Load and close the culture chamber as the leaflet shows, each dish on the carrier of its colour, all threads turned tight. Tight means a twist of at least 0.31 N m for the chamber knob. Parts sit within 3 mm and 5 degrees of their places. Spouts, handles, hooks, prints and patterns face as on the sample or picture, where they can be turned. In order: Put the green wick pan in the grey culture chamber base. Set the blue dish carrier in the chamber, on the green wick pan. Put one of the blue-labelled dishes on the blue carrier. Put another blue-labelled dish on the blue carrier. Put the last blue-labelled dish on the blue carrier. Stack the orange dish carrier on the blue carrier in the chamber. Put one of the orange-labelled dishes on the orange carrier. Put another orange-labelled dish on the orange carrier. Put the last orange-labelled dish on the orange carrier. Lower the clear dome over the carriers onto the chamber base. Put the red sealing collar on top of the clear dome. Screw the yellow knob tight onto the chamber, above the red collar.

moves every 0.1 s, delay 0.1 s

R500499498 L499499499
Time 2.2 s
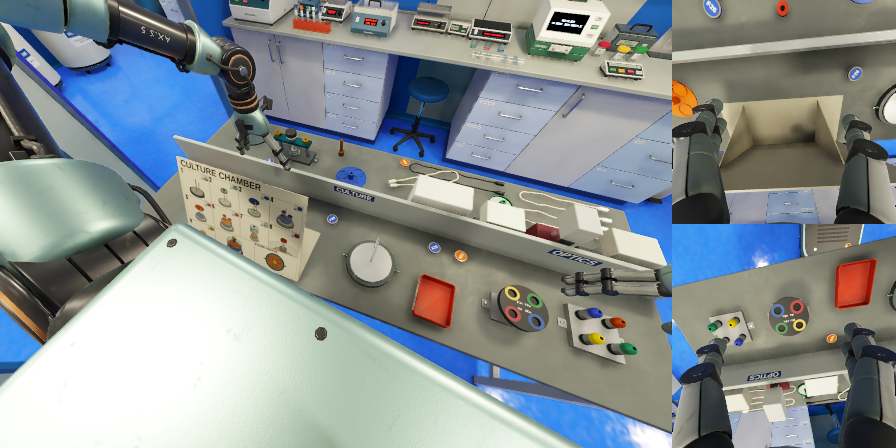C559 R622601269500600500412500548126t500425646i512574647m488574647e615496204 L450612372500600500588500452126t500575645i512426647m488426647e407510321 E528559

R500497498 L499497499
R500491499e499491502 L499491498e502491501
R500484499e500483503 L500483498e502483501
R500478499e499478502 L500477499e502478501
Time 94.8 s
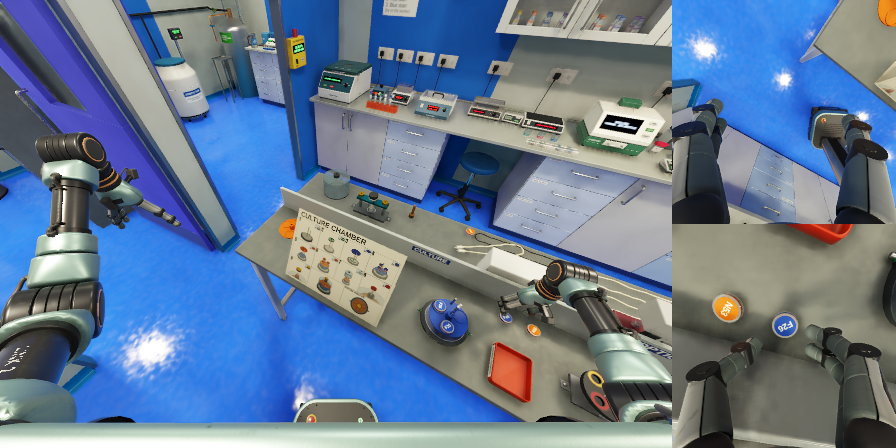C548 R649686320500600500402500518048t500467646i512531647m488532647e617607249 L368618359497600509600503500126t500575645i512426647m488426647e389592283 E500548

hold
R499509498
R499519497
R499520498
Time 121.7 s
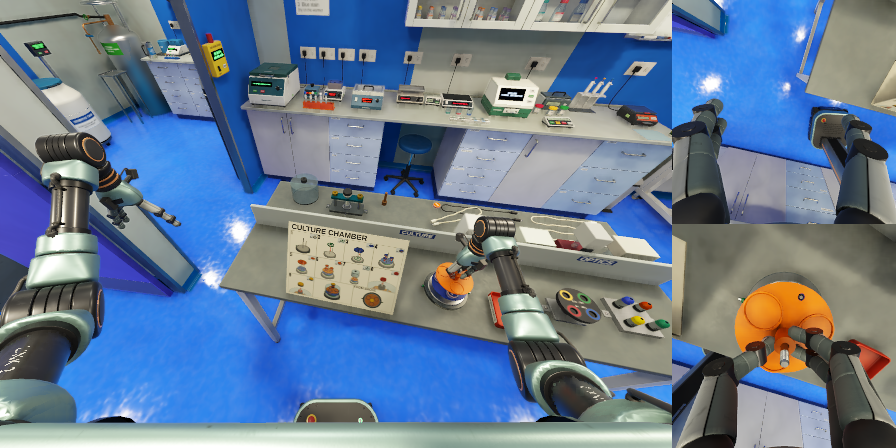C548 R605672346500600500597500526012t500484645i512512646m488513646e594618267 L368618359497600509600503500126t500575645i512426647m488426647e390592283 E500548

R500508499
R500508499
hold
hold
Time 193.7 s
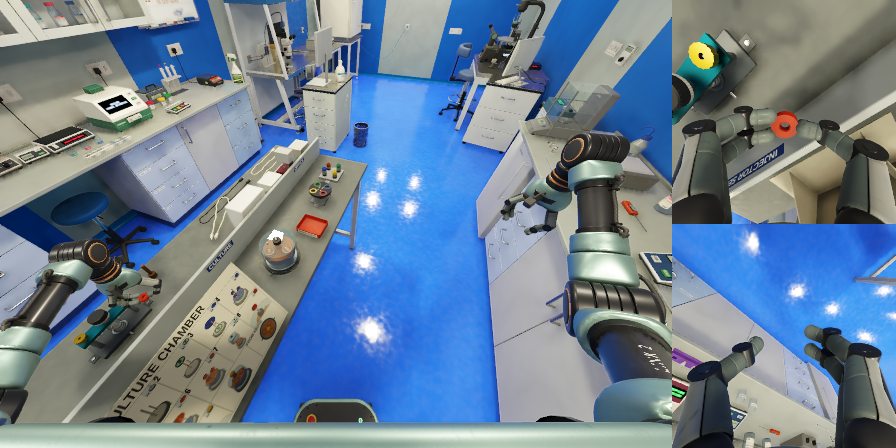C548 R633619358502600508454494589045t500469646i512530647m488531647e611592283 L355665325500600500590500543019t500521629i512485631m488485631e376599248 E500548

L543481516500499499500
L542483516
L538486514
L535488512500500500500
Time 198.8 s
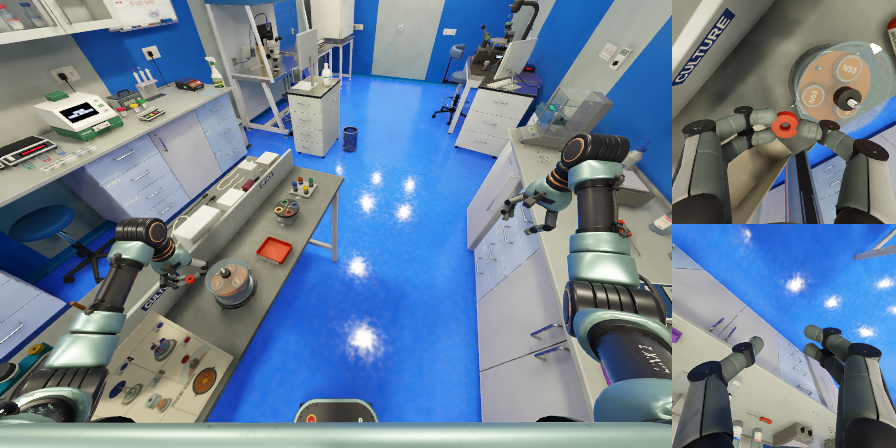C548 R633619358502600508454494589045t500469646i512530647m488531647e611592283 L388660335500600500590500544019t500521629i512485630m488485630e391613256 E500548

hold
hold
L514492508499500501500
L528487518
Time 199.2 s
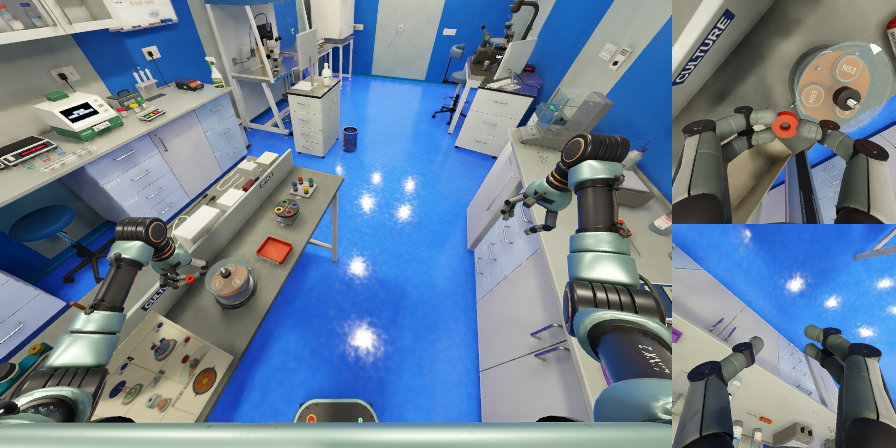C548 R633619358502600508454494589045t500469646i512530647m488531647e611592283 L388659335500600500590501544019t500521629i512485630m488485630e391613256 E500548

L535490524499500501500
L536496524
L528506518
L516515509
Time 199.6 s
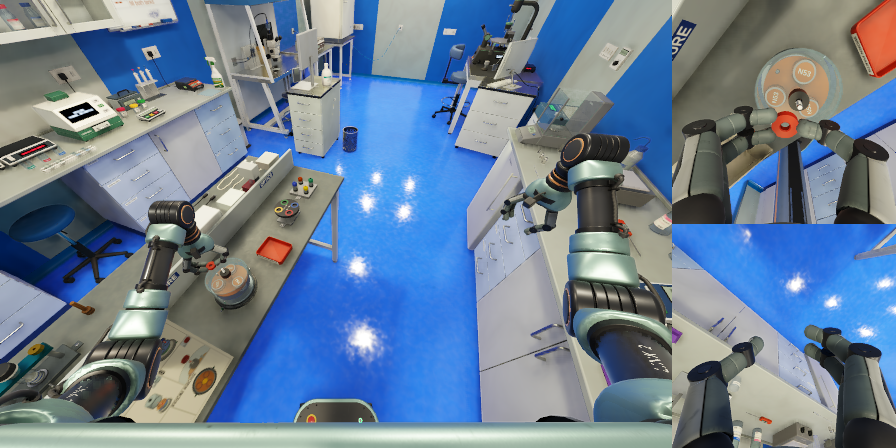C548 R632619358502600508454494589045t500469646i512530647m488531647e610592282 L403656346499600498590502544019t500521629i512485630m488485630e406617268 E500548

L507518502
L500516499
L499510499
hold
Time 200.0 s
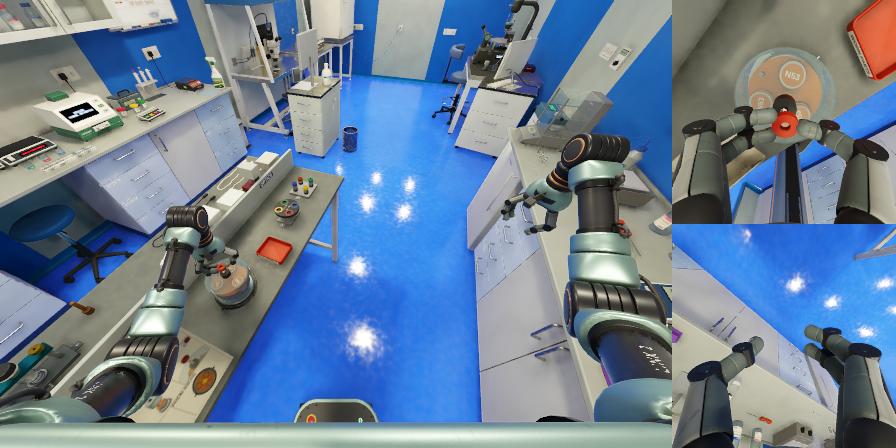C548 R633619357502600508454494589045t500469646i512530647m488531647e611592282 L406664347499600498590502544019t500521629i512485630m488485630e412619270 E500548

hold
hold
hold
L498501498
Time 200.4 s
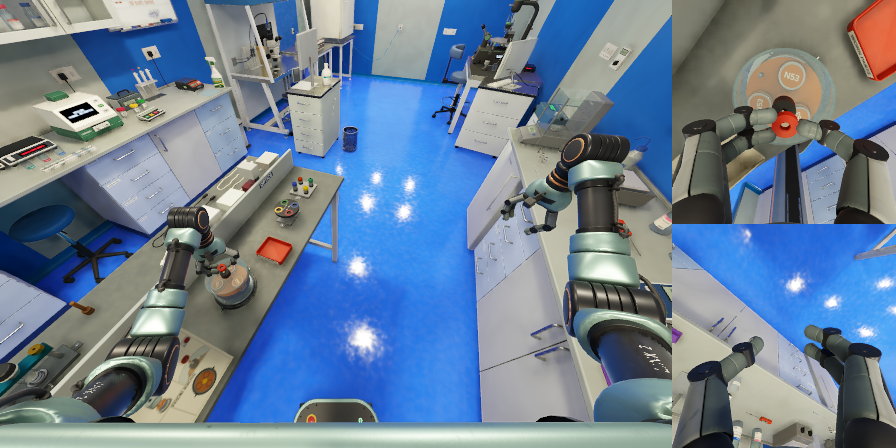C548 R633619358502600508454494589045t500469646i512530647m488531647e610592282 L406664348499600498590502544019t500521629i512485630m488485630e412620270 E500548

L498503498
L499504498
L500504499
L500505499
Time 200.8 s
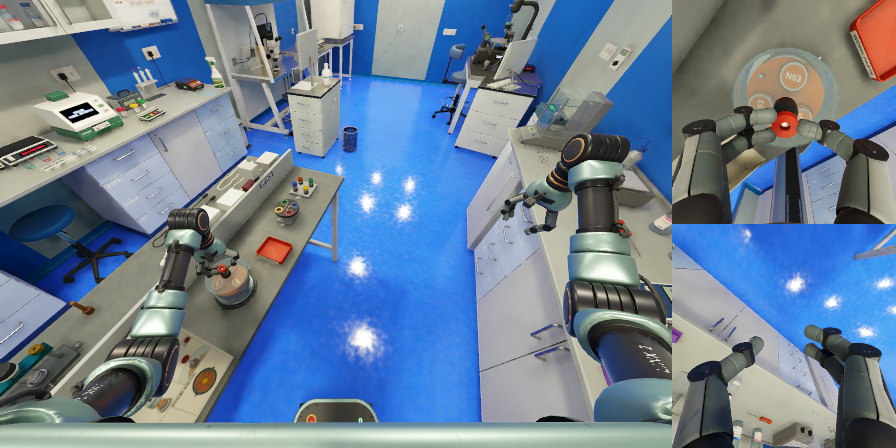C548 R633619358502600508454494589045t500469646i512530647m488531647e611592282 L406665347499600498590502544019t500521629i512485630m488485630e412620270 E500548

L500504499
L500502499
hold
hold
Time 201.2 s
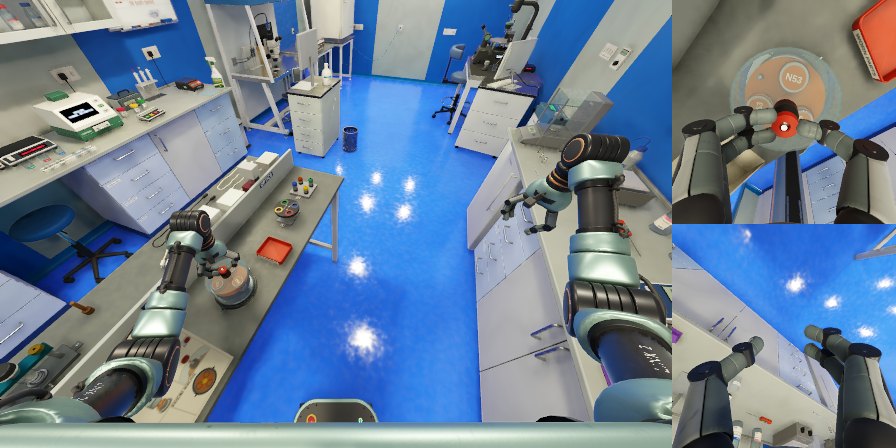C548 R633619358502600508454494589045t500469646i512530647m488531647e611592282 L406667347499600498590502544019t500521629i512485630m488485630e413620269 E500548

L500502499
L500506498
L500506498
L500504499
L500502499
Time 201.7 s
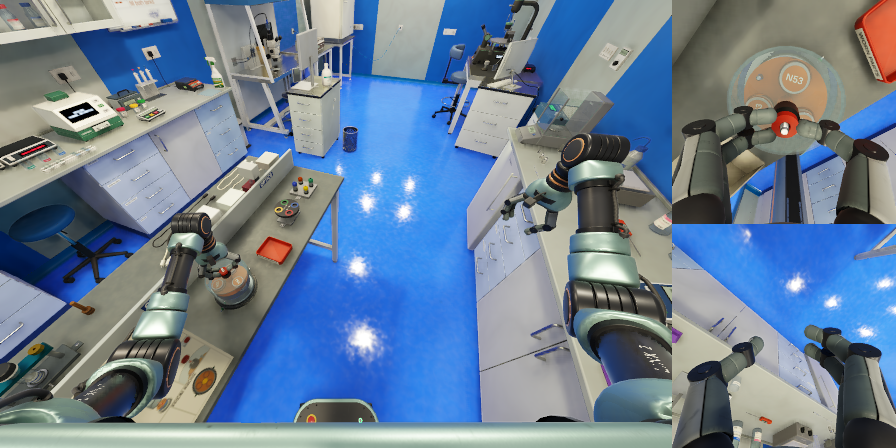C548 R633619358502600508454494589045t500469646i512530647m488531647e611592282 L406669347499600498590502544019t500521629i512485630m488485630e413620269 E500548

hold
hold
Lt500499500i500501499m500502499
Lt500500499i500501500m500501500
Lt500502500i500498500m500498500
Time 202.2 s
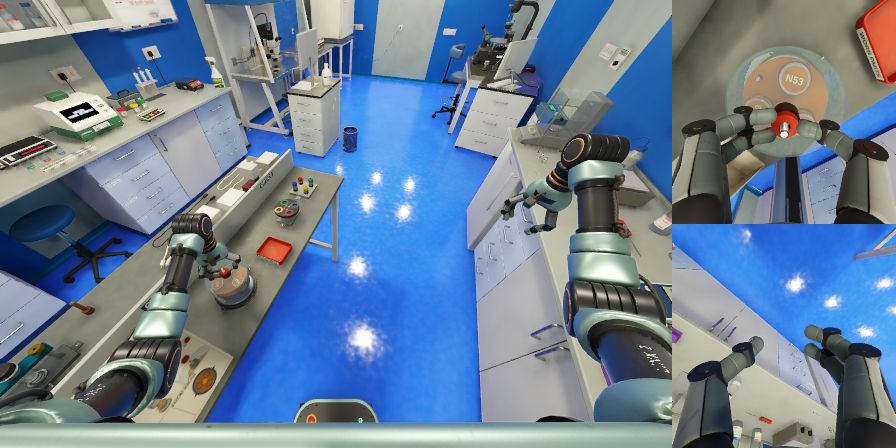C548 R633619358502600508454494589045t500469646i512530647m488531647e611592282 L406670347499600498590502544019t500521629i512485630m488485630e413620269 E500548

Lt500503500i500497500m500497500
Lt500504500i500495500m500495500
Lt500508501i500490500m500490500
Lt500505500
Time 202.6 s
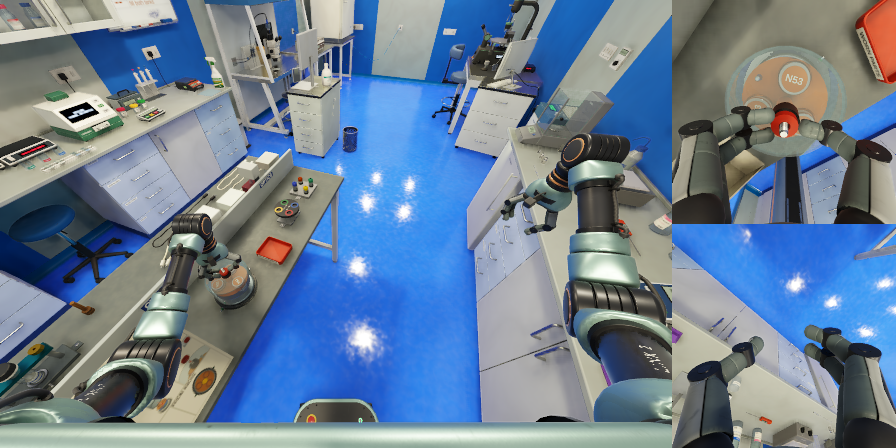C548 R633619358502600508454494589045t500469646i512530647m488531647e611592282 L406670347499600498590502544024t500524629i512482630m488482631e413620269 E500548

Lt500502500
hold
hold
hold
hold
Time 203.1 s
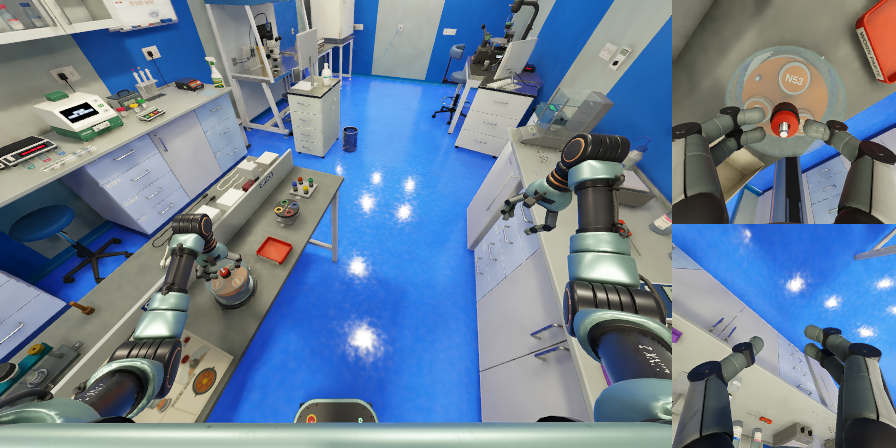C548 R633619358502600508454494589045t500469646i512530647m488531647e611592282 L406670347499600498590502544037t500528629i512474630m488474631e413620269 E500548

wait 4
L500493499501500499500t500506501i500494501m500494501
L500482498502500499500
L499475498
L499473498
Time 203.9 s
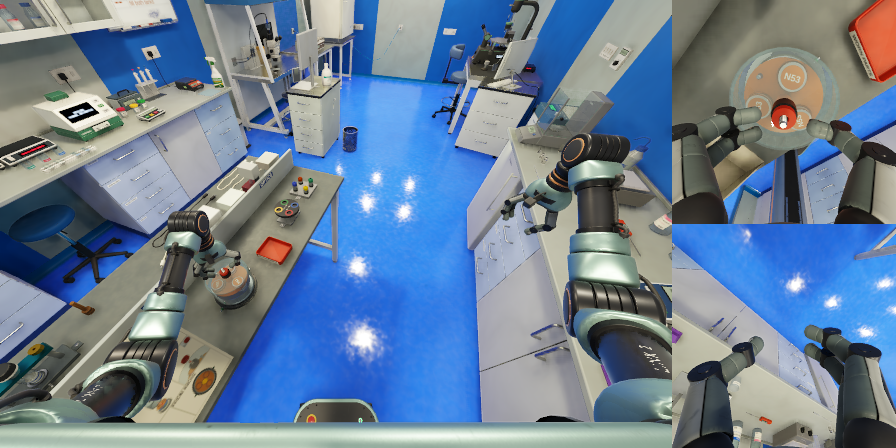C548 R633619357502600508454494589045t500469646i512530647m488531647e611592282 L406665347499600500590501544046t500532630i512469631m488469632e412620268 E500548

L499474499500500499500
L499478499
L499485499
L500493499
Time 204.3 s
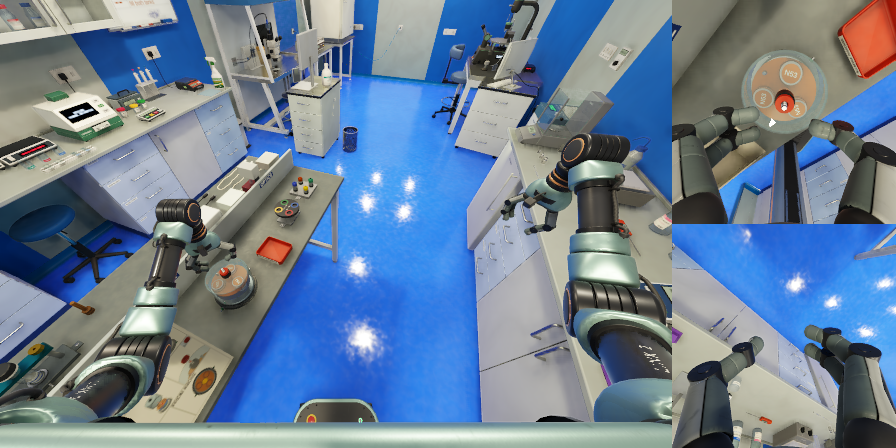C548 R633619358502600508454494589045t500469646i512530647m488531647e611592282 L406655347500600500590500544049t500534630i512468631m488468632e409618270 E500548

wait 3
Lt500501502i500498502m500498502
Lt500509509i500489509m500489509
Lt500522515i500474515m500474515
Lt500535513i500469513m500469513
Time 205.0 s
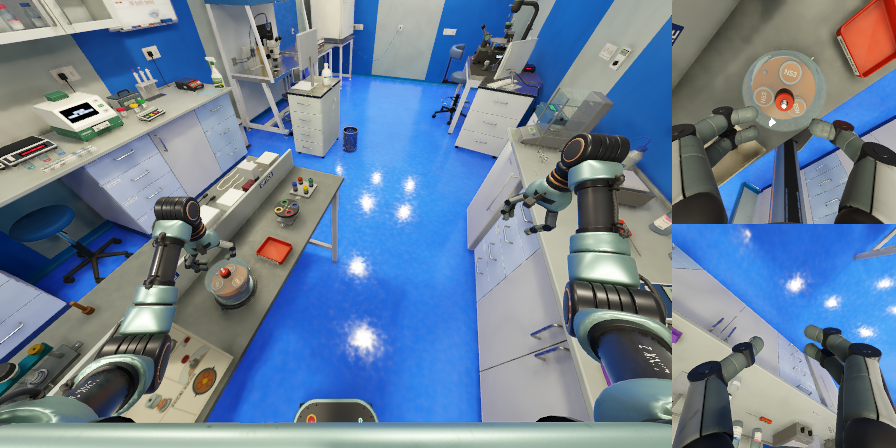C548 R633619358502600508454494589045t500469646i512530647m488531647e611592282 L406654347500600500590500544054t500536633i512465634m488465635e409618270 E500548

Lt500528508i500474507m500474507
Lt500519501i500486502
Lt500509499i500490500m500490500
Lm500495499
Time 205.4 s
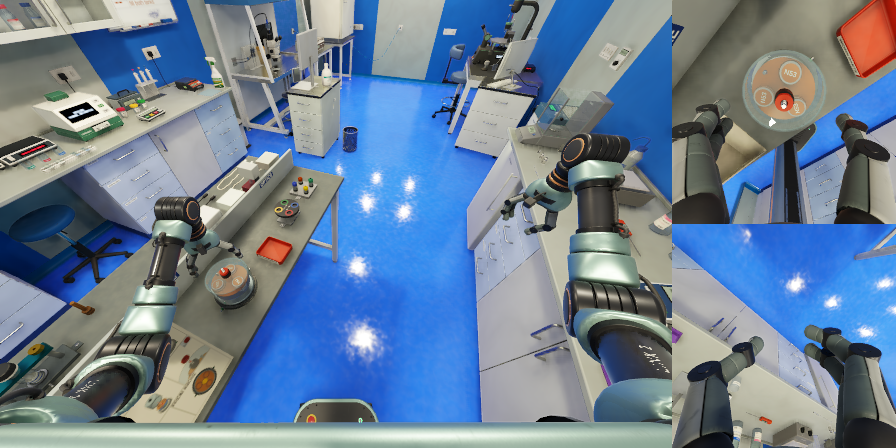C548 R633619358502600508454494589045t500469646i512530647m488531647e611592282 L406654347500600500590500544126t500573646i512429647m488429647e409618270 E500548

hold
B502500500
Lm500499500 B506500502
B512500505
B518499508
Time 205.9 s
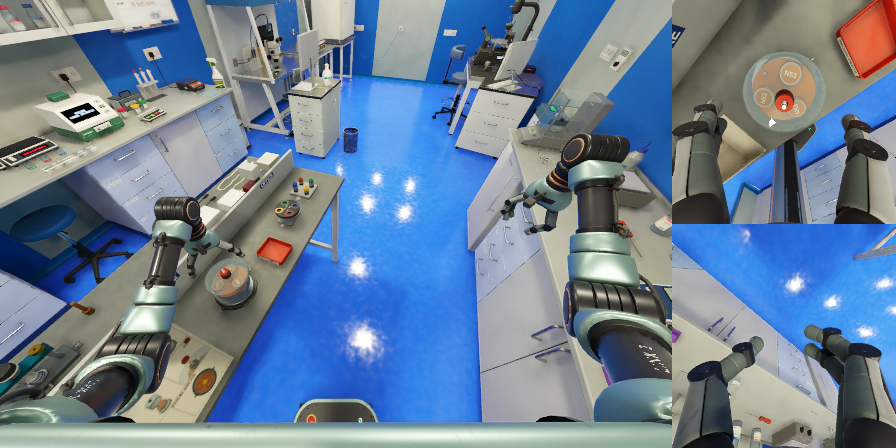C548 R633619358502600508454494589045t500469646i512530647m488531647e611593283 L406654348500600500590500544126t500575646i512426647m488426647e409618271 E500548

B525499510
B531499512
B536499514
B541499516
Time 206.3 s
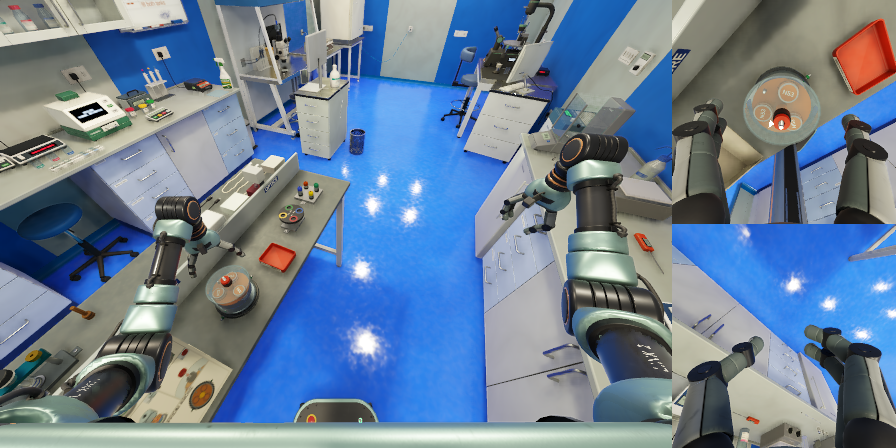C548 R633619358502600508454494589045t500469646i512530647m488531647e610592281 L406654348500600500590500544126t500575646i512426647m488426647e409618270 E500548

B545499517
B549499519
B552499521
B556499522
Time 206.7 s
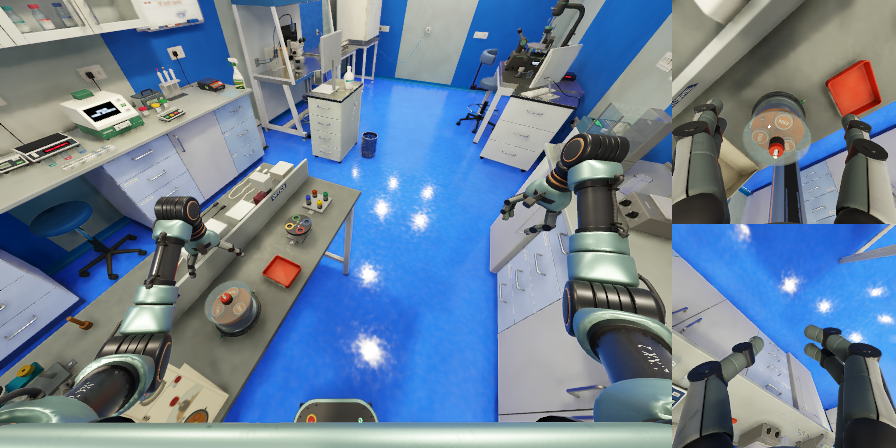C548 R633619358502600508454494589045t500469646i512530647m488531647e611592279 L406654348500600500590500544126t500575646i512426647m488426647e409618269 E500548

B559499523
B560499524
B561499524
B560499523
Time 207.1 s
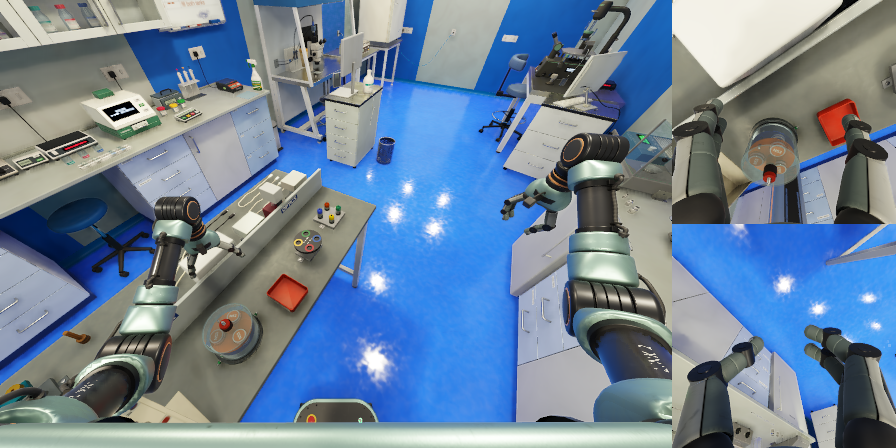C548 R633619358502600508454494589045t500469646i512530647m488531647e611592279 L406654348500600500590500544126t500575646i512426647m488426647e409618268 E500548

B561499524
B559499524
B558499523
B555500522
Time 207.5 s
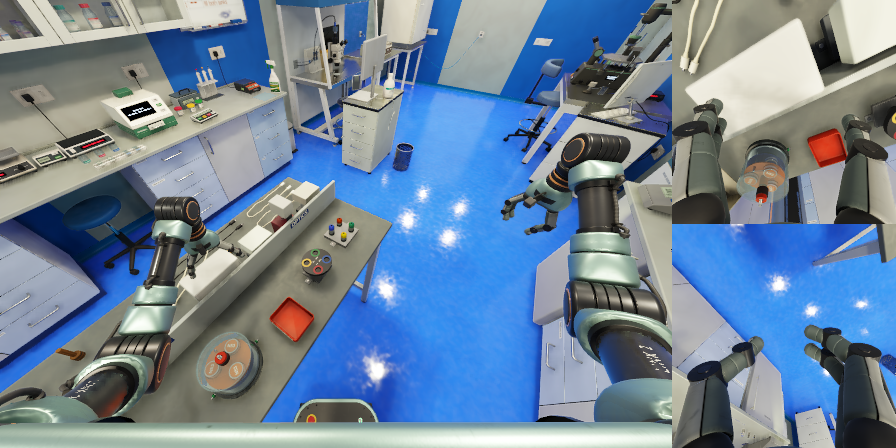C548 R633619357502600508454494589045t500469646i512530647m488531647e611592278 L406654347500600500590500544126t500575646i512426647m488426647e409618268 E500548

B554500521
B550499520
B545499518
B540499516
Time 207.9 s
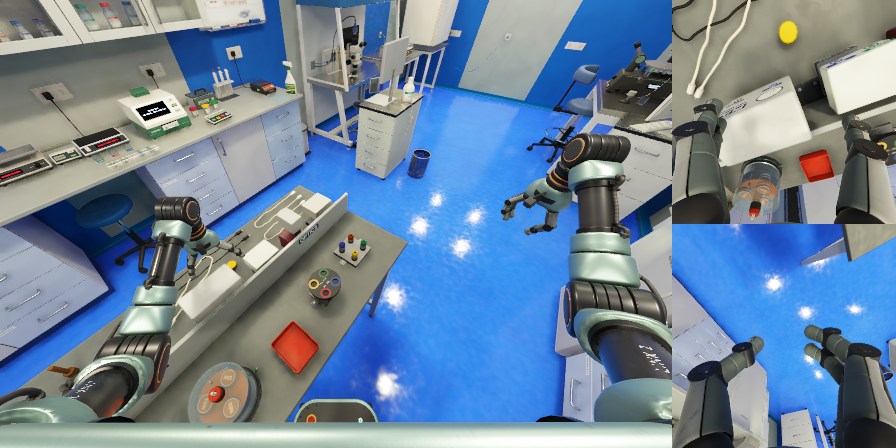C548 R633619357502600508454494589045t500469646i512530647m488531647e611592278 L406655347500600500590500544126t500575646i512426647m488426647e409618268 E500548

B537499514
B531499512
B524499510
B519499508
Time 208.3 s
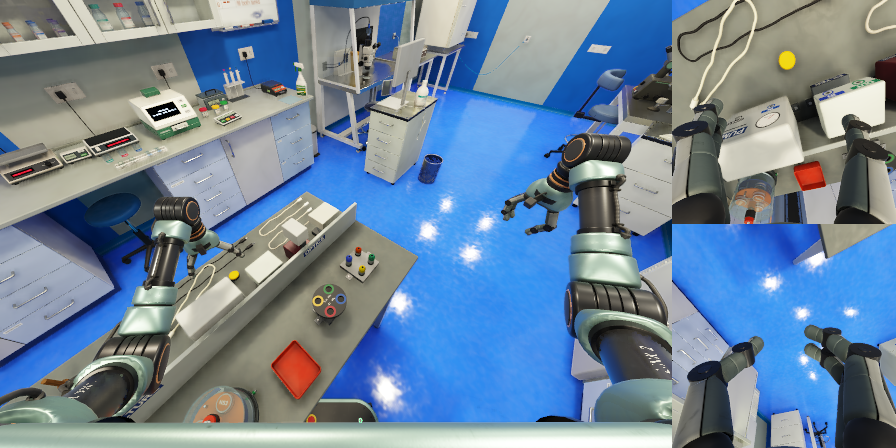C548 R633619357502600508454494589045t500469646i512530647m488531647e611592279 L406654347500600500590500544126t500575646i512426647m488426647e409618268 E500548

B513500505
B506500502
hold
hold
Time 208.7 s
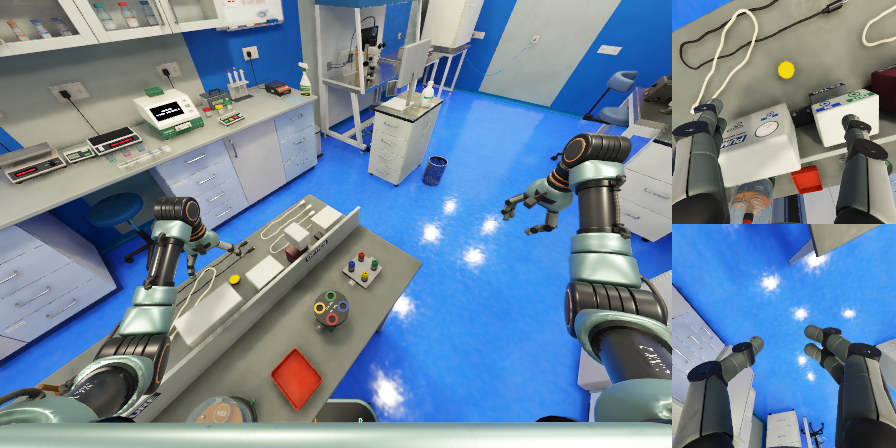C548 R633619357502600508454494589045t500469646i512530647m488531647e611592281 L406654347500600500590500544126t500575646i512426647m488426647e409618269 E500548

hold
hold
hold
L497513512t500495500i500505500m500505500
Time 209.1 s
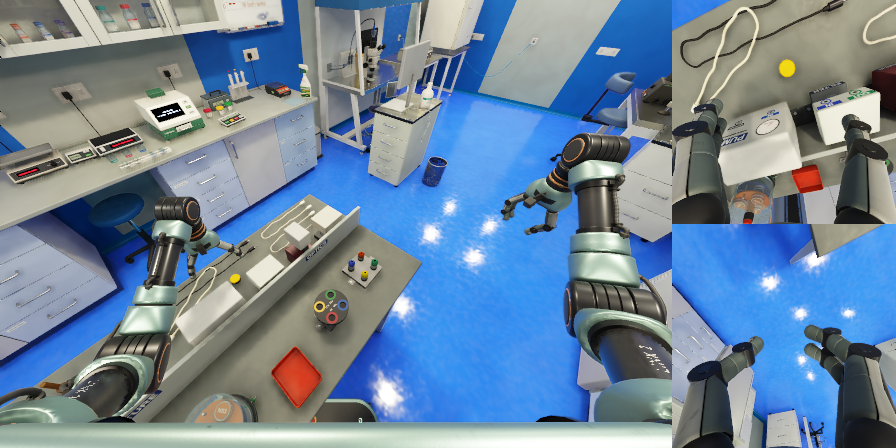C548 R633619358502600508454494589045t500469646i512530647m488531647e611592283 L406654348500600500590500544126t500575646i512426647m488426647e409618271 E500548

L494526521500501500500t500488500i500512500m500512500
L494537521
L496543516t500490499i500510499m500510499
L497543508t500493499i500510499m500510499
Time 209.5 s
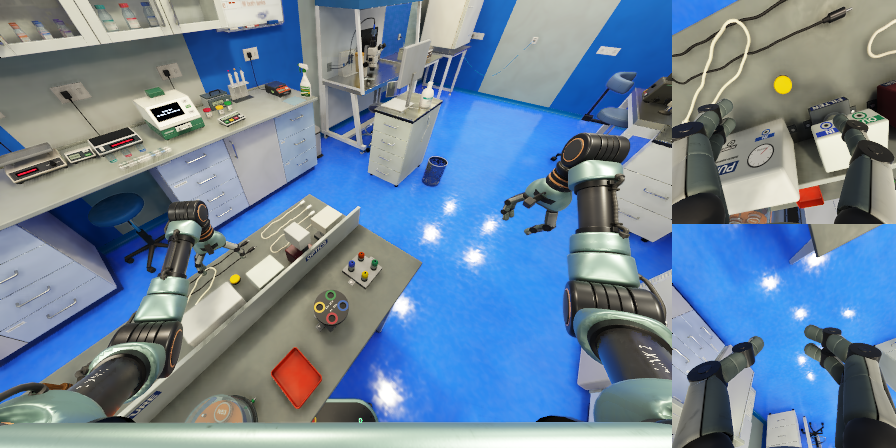C548 R633619357502600508454494589045t500469646i512530647m488531647e611592282 L404667355501600499590500543110t500564646i512437647m488437647e413616276 E500548

L499540502t500494500i500510500m500511500
L499533499t500495500i500511500m500512500
L500527498t500494500i500512500m500512500
L499515498t500493500i500511500m500512500
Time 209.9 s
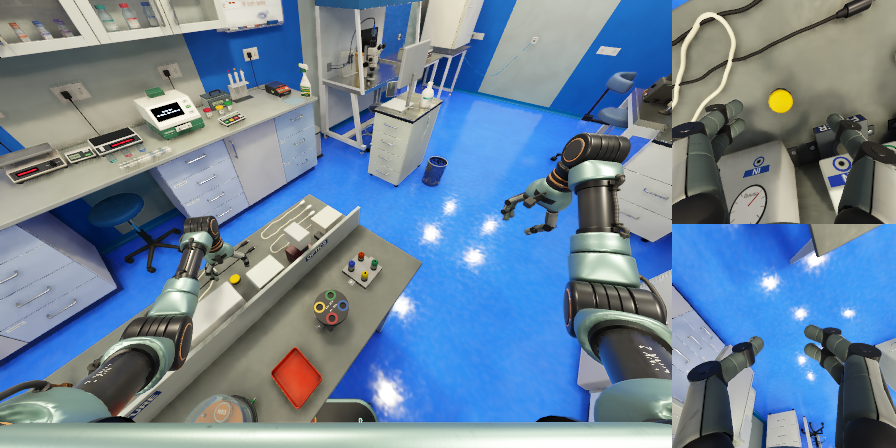C548 R633619357502600508454494589045t500469646i512530647m488531647e611592282 L404684357500600500590500543090t500557646i512449647m488450647e417616279 E500548

Lt500492500i500512500m500512500
Lt500491500i500512500m500512500
Lt500491500i500510500m500505500
Lt500491500i500505500m500505500
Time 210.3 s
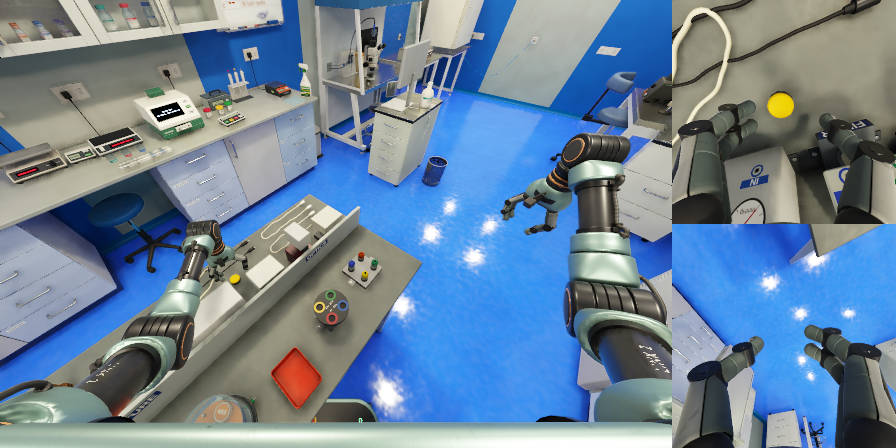C548 R633619357502600508454494589045t500469646i512530647m488531647e611592282 L404686357500600500590500543067t500547645i512463647m488464647e417616279 E500548

L500499499t500491500i500503500
Lt500499500m500501500
Lt500497499i500505499m500505499
Lt500499500i500501500m500501500
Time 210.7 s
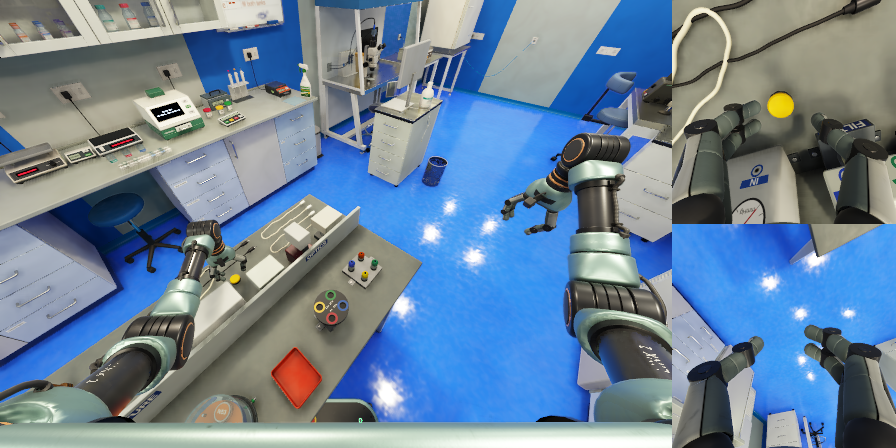C548 R633619357502600508454494589045t500469646i512530647m488531647e611592282 L404686357500600500590500543056t500540646i512467647m488466647e418616279 E500548

Lt500495500
Lt500495500
L499505498t500499500i500500499m500501500
L498515497t500496499i500503499m500504499
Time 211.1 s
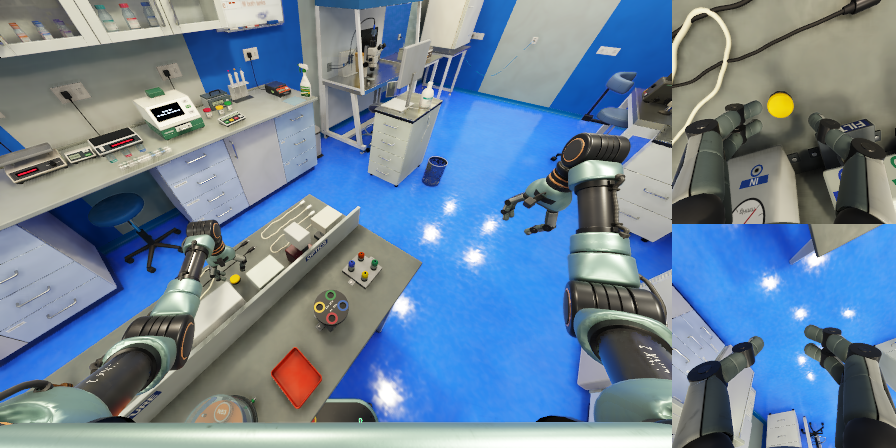C548 R633619357502600508454494589045t500469646i512530647m488531647e611592282 L404686357500600500590500543051t500536645i512468647m488468647e418616279 E500548

L498519497t500498500i500499500m500499500
L499518498m500499500
L499514499
L500510499
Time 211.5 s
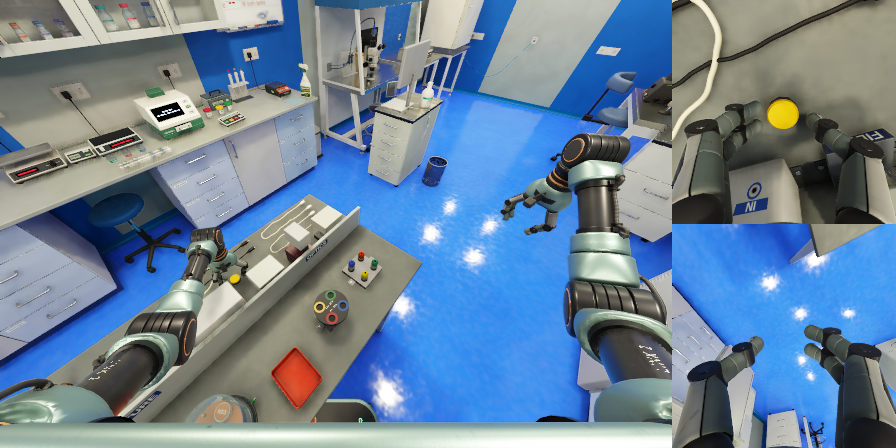C548 R633619357502600508454494589045t500469646i512530647m488531647e611592282 L403695356500600500590500543048t500534645i512468646m488468646e419615280 E500548

L500505498
hold
hold
Lt500495500i500505500m500505500
Lt500489500i500512500m500512500
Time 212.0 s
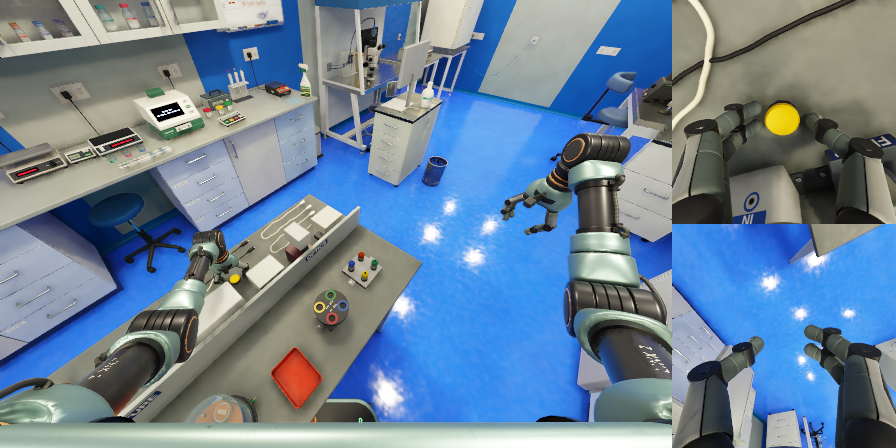C548 R633619357502600508454494589045t500469646i512530647m488531647e611592282 L403697356500600500590500543049t500533645i512468647m488468646e419615281 E500548

L499500499t500488500i500512500
Lt500489500i500511500m500511500
Lt500498499i500502499m500501499
Lt500494497i500504498m500504498
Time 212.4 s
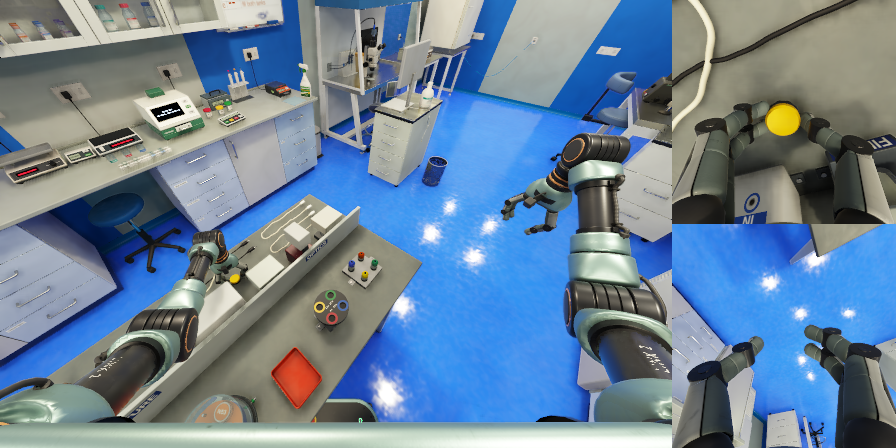C548 R633619357502600508454494589045t500469646i512530647m488531647e611592282 L403697356500600500590500543031t500525646i512476647m488477647e419615282 E500548

Lt500490496i500507497m500506497
hold
Lt500490497i500508498m500508498
hold
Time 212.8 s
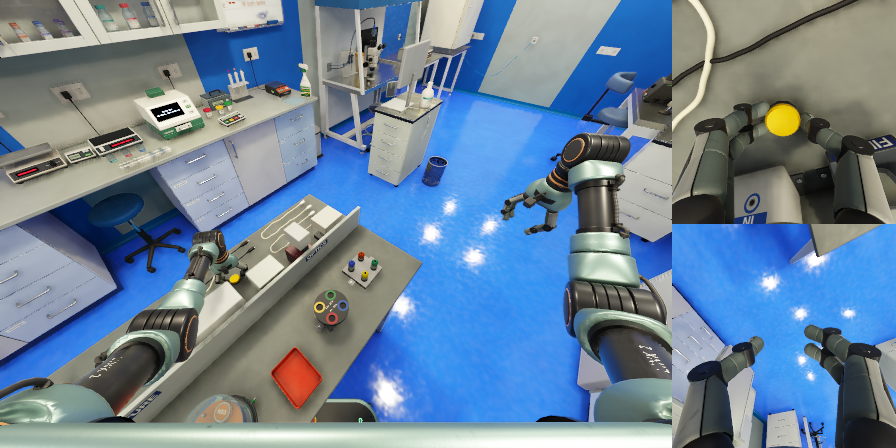C548 R633619357502600508454494589045t500469646i512530647m488531647e611592282 L403697356500600500590500543030t500524645i512477646m488477646e419615282 E500548

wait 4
L500499498
L499499497
hold
hold
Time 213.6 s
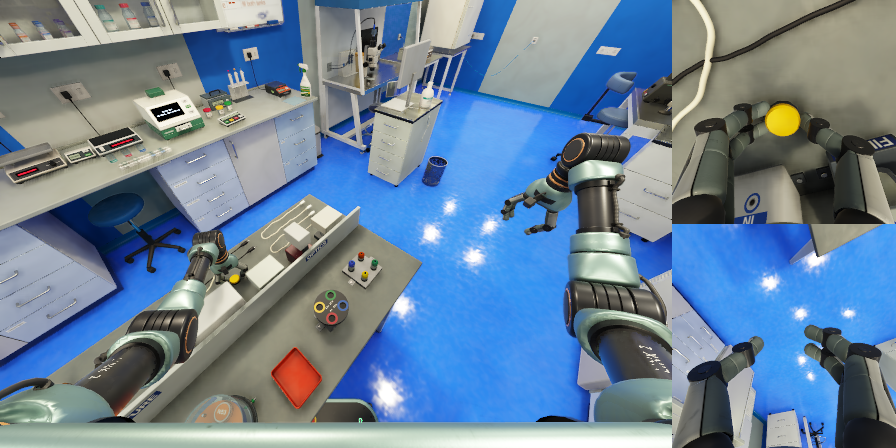C548 R633619357502600508454494589045t500469646i512530647m488531647e611592282 L403697356500600500590500543030t500524645i512477646m488477646e419615281 E500548

L500496499
L500482499
L500465498
L500453498
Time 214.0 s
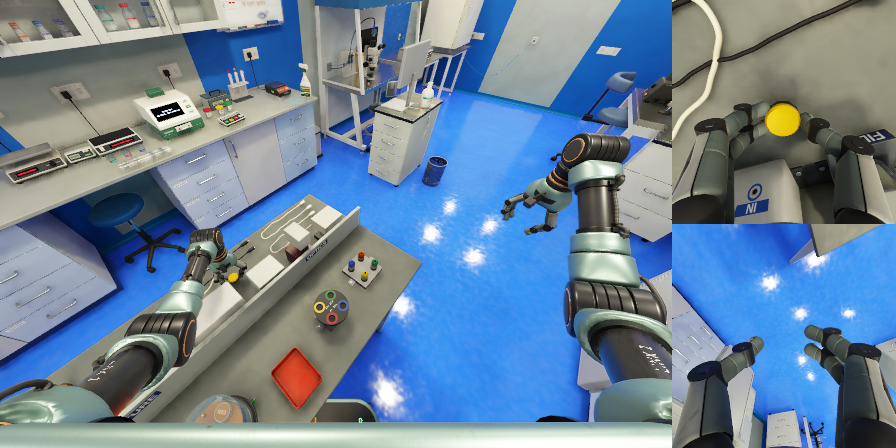C548 R633619357502600508454494589045t500469646i512530647m488531647e611592282 L403692356500600500590500543030t500524645i512477646m488477646e418616280 E500548

L499449498
L499447497
L501448492500499500500
L503453481499492500500
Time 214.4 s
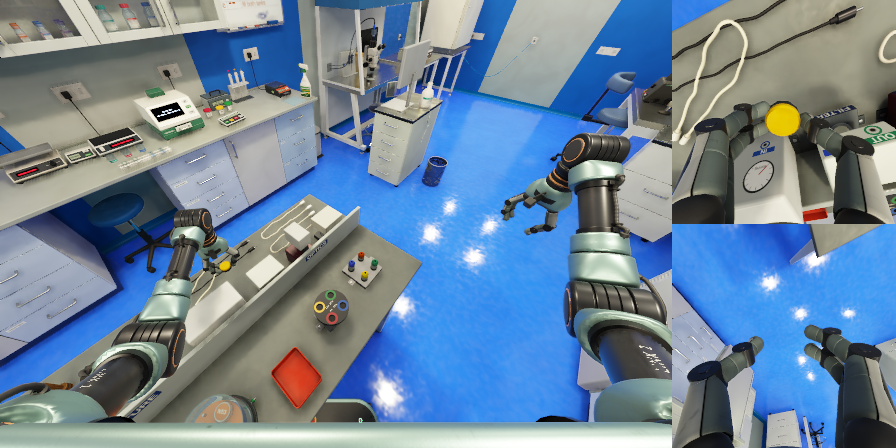C548 R633619357502600508454494589045t500469646i512530647m488531647e611592282 L403670355500600501590500543030t500524645i512477646m488477646e414617276 E500548

L506461470499485499500
L508473460500483499500
L509485454500483500500
L509492454499484500500
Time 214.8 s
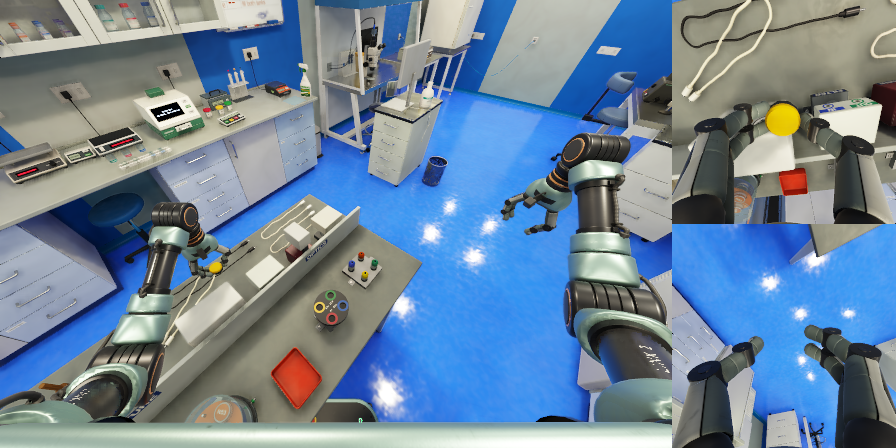C548 R633619357502600508454494589045t500469646i512530647m488531647e611592282 L406655341500600501579500561030t500524645i512477646m488477646e407619266 E500548

L508496460499486499500
L507498467499488499500
L505499474499490499500
L503500485
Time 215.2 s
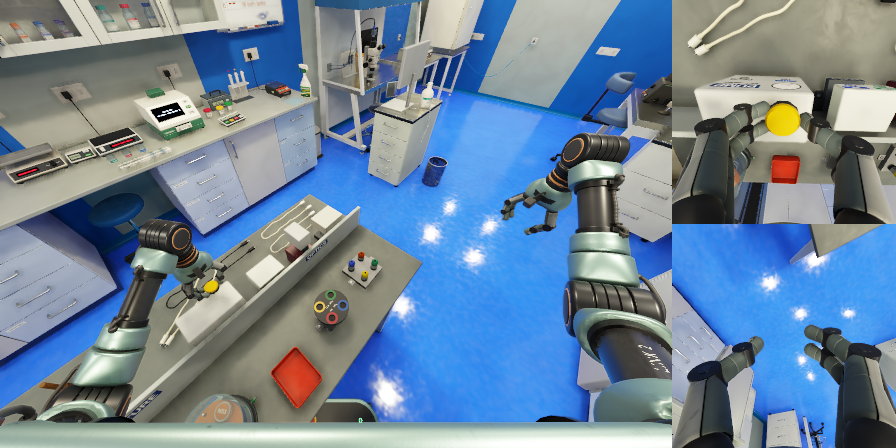C548 R633619358502600508454494589045t500469646i512530647m488531647e611592283 L410653326500600500566500575030t500524645i512477646m488477646e399620252 E500548

hold
hold
hold
hold
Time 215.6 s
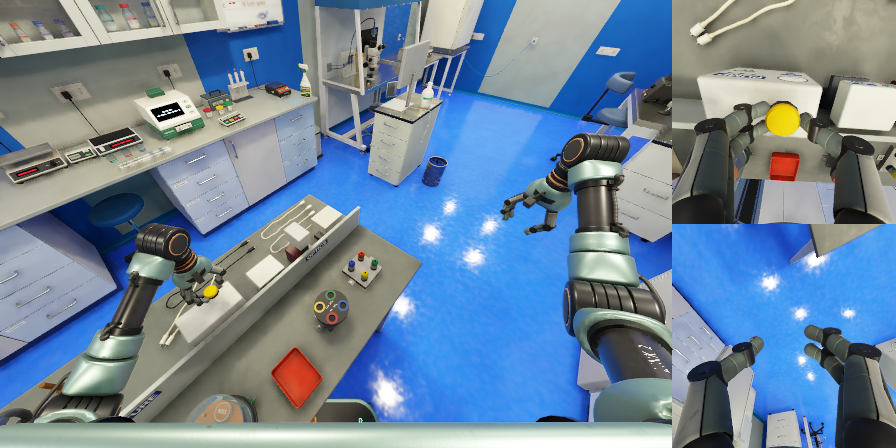C548 R633619358502600508454494589045t500469646i512530647m488531647e610592283 L410653323500600500564500577030t500524645i512477646m488477646e398619248 E500548

B499500500
B495497502
B486490506
L500498497 B476483510
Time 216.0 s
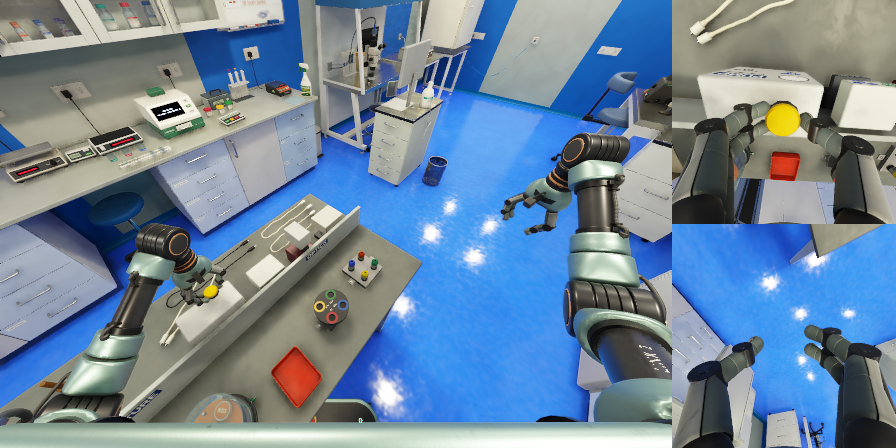C548 R633619357502600508454494589045t500469646i512530647m488531647e611592282 L411654323501600499564500577030t500524645i512477646m488477646e398619248 E500548

B467477513
R505498492 L504495493501499501500 B460472516
B454468519
B450465520
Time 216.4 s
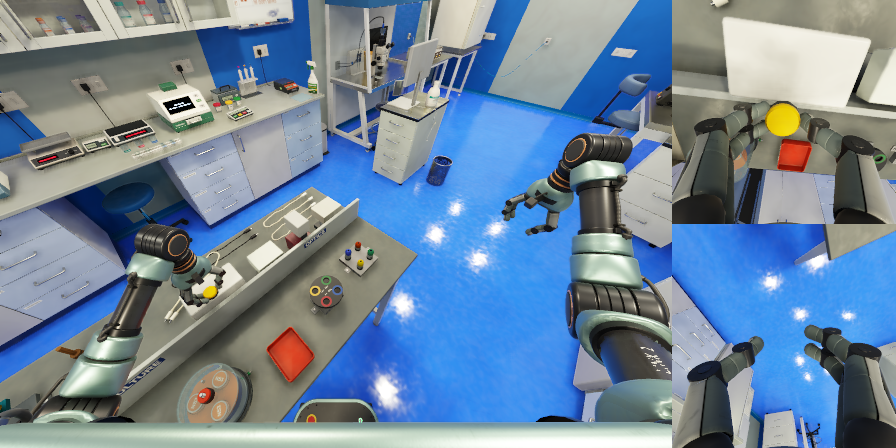C548 R633619357502600508454494589045t500469646i512530647m488531647e610593283 L410653322500600500563500577030t500524645i512477646m488477646e396619251 E500548

B448463521
B449463521
B450464521
L500499500 B454468519
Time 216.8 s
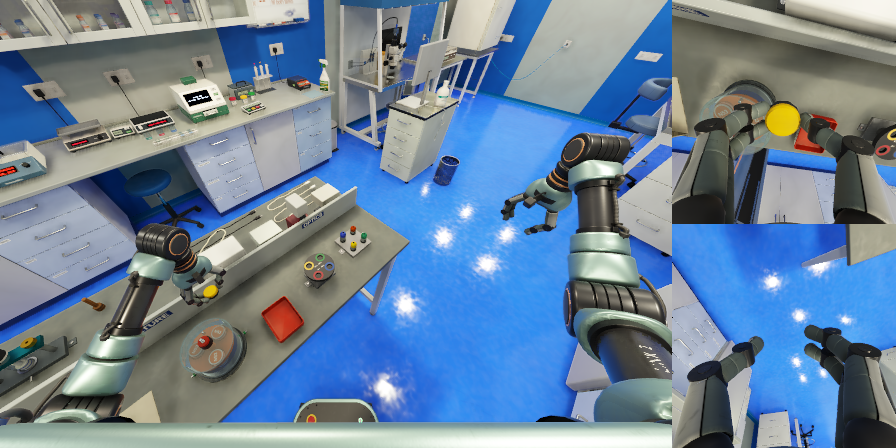C548 R633619358502600508454494589045t500469646i512530647m488531647e609592285 L410653323500600500563500578030t500524645i512477646m488477646e396619252 E500548

B458471517
B465475515
B474481511
B482488507
